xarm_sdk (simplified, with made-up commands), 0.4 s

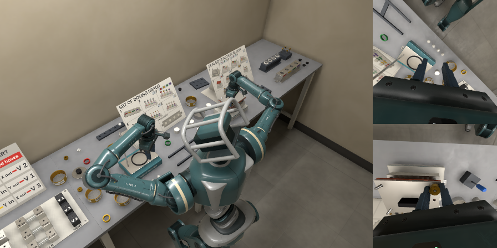R 455 -504 962, 0 0 -100, -38 93 0, 25. L 304 179 1091, 0 -1 -100, -60 80 -1, 37. Base. Camera -445 514 2094, 57 -42 -71, -59 -81 0
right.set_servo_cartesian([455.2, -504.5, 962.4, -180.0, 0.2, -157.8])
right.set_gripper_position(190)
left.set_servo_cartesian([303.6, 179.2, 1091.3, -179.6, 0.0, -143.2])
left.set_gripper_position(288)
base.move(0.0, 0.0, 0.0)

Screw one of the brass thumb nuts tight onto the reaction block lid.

right.set_servo_cartesian([455.8, -503.7, 962.4, -180.0, 0.2, -157.8])
right.set_gripper_position(306)
left.set_servo_cartesian([303.7, 179.2, 1091.1, -179.6, 0.0, -143.2])
base.move(-0.1, -0.2, 0.0)
